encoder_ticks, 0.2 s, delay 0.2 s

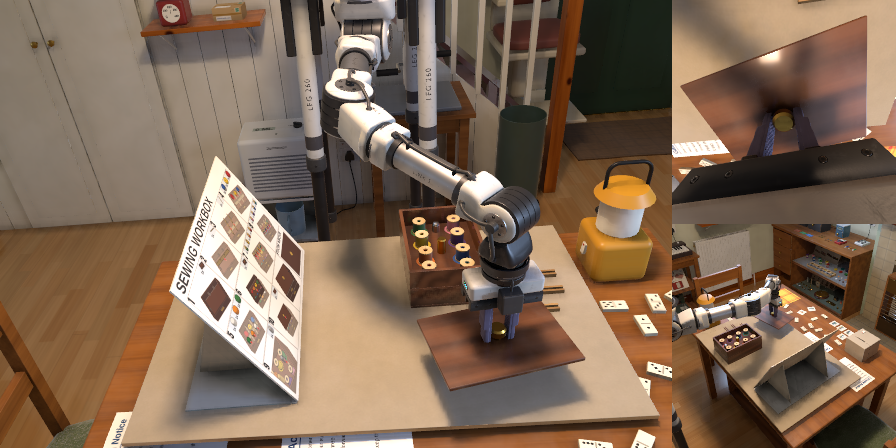R joints 14 89 -101 57 95 -80 36, 885 160 122, 0 0 -100, -11 99 0, 27. Torso joints 689. Base. Camera 1531 -43 789, -83 -5 -56, 1 100 -9
2207,3056,902,2693,3124,1138,2459,27,689,0,0,2048

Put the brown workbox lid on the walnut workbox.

2308,3115,918,2907,3140,1116,2342,0,683,0,0,2048
